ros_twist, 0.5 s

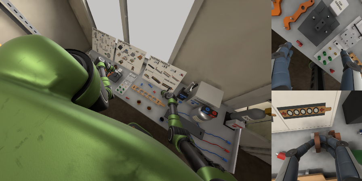R 629 5 53, 53 -5 -85, -3 -100 5, 8, tips 0 -12 145, 12 13 146, -12 13 146. L 438 591 155, 4 3 -100, 64 -77 0, 126, tips 0 75 145, 12 -74 147, -12 -74 147. Base. Camera 85 38 990, 37 25 -90, 57 -82 0

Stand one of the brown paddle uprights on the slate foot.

right_twist: {linear: {x: 0.000, y: 0.000, z: 0.038}, angular: {x: 0.00, y: 0.00, z: 0.00}}
right_gripper: {position: 0.000}
right_thumb: {thumb_x: 0.000, thumb_y: 0.006, thumb_z: -0.003}
right_index: {index_x: 0.000, index_y: -0.004, index_z: -0.002}
right_middle: {middle_x: 0.000, middle_y: -0.004, middle_z: -0.002}
left_twist: {linear: {x: 0.000, y: 0.000, z: 0.000}, angular: {x: 0.00, y: 0.00, z: 0.00}}
left_gripper: {position: 0.126}
left_thumb: {thumb_x: 0.000, thumb_y: 0.000, thumb_z: 0.000}
left_index: {index_x: 0.000, index_y: 0.000, index_z: 0.000}
left_middle: {middle_x: 0.000, middle_y: 0.000, middle_z: 0.000}
cmd_vel: {linear: {x: 0.000, y: 0.000}, angular: {z: 0.000}}
